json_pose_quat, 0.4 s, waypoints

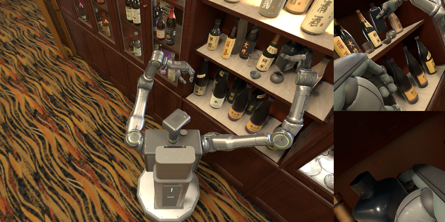R 379 -658 1465, 91 28 -29, 36 -90 25, 73, tips 17 9 148, 24 99 149, 5 100 149, -15 99 144, -33 97 130. L 379 -99 1237, -10 -42 -90, -12 91 -41, 24, tips 18 -35 148, 28 -77 149, 8 -77 149, -12 -48 78, -26 -46 71. Camera -557 69 2110, 62 -3 -79, -1 -100 3
{"right": {"position": [0.379, -0.658, 1.465], "rotation": [0.012, -0.773, -0.225, -0.594], "gripper": 0.073, "thumb": [0.017, 0.009, 0.148], "index": [0.024, 0.099, 0.149], "middle": [0.005, 0.100, 0.149], "ring": [-0.015, 0.099, 0.144], "little": [-0.033, 0.097, 0.130]}, "left": {"position": [0.379, -0.099, 1.237], "rotation": [0.063, 0.046, -0.974, 0.212], "gripper": 0.024, "thumb": [0.018, -0.035, 0.148], "index": [0.028, -0.077, 0.149], "middle": [0.008, -0.077, 0.149], "ring": [-0.012, -0.048, 0.078], "little": [-0.026, -0.046, 0.071]}}

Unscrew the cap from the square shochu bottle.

{"right": {"position": [0.436, -0.700, 1.446], "rotation": [0.003, -0.799, -0.152, -0.582], "gripper": 0.058, "thumb": [0.022, 0.058, 0.137], "index": [0.025, 0.073, 0.145], "middle": [0.006, 0.085, 0.146], "ring": [-0.015, 0.093, 0.144], "little": [-0.033, 0.093, 0.131]}, "left": {"position": [0.378, -0.098, 1.237], "little": [-0.025, -0.047, 0.071]}}
